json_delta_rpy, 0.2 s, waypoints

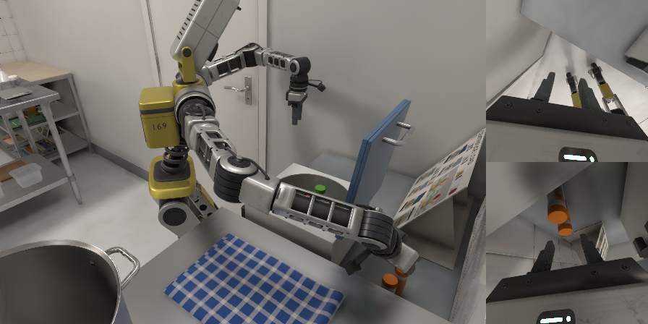R 464 -628 131, 58 22 -78, -36 93 -1, 50. L 451 40 216, 0 0 -100, -59 -81 0, 46. Base. Camera 21 -1068 714, 16 85 -51, 98 -20 -3

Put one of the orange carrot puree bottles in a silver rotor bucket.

{"right": {"position": {"x": 28.1, "y": 7.9, "z": -4.2}, "rotation": {"roll": 1.1, "pitch": -0.9, "yaw": -5.0}}, "left": {"position": {"x": -0.2, "y": 0.0, "z": 0.0}, "rotation": {"roll": 0.2, "pitch": -0.1, "yaw": 0.4}}}
